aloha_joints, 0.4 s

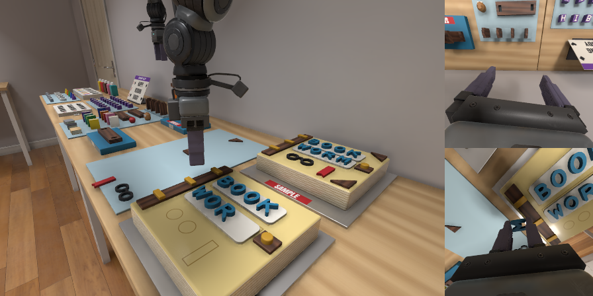R joints 62 84 -109 118 -48 -23 -43, 250 -419 95, 0 0 -100, -35 -94 0, 30. L joints -48 129 19 110 -49 12 138, 429 405 267, 0 0 -100, 0 100 0, 94. Torso joints 771. Base. Camera 89 -811 287, 45 80 -39, 87 -50 -1
[-0.838, 2.246, 0.329, 1.926, -0.848, 0.208, 2.400, 1.00, 1.086, 1.458, -1.908, 2.061, -0.833, -0.399, -0.758, 0.32, 0.771, 0.000, 0.000, 0.000]

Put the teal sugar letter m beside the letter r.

[-0.838, 2.247, 0.330, 1.927, -0.848, 0.207, 2.401, 1.00, 1.058, 1.601, -1.863, 1.898, -0.790, -0.221, -0.452, 0.28, 0.771, 0.000, 0.000, 0.000]
